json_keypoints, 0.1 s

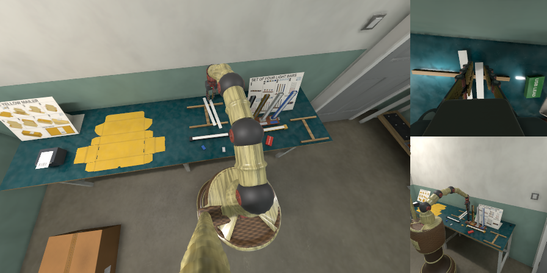R 837 13 800, 5 1 -100, 13 -99 0, 29. Base. Head -9 64. Camera 43 183 1720, 42 -7 -90, -15 -99 0
{"arm": {"points": [830.9, 12.7, 920.0, 833.9, 37.4, 800.1, 840.1, -10.7, 800.2]}, "base": [0.0, 0.0, 0.000], "head": [-0.151, 1.121]}

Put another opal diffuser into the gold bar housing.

{"arm": {"points": [831.0, 10.5, 906.0, 833.8, 35.3, 786.2, 839.9, -12.8, 786.2]}}
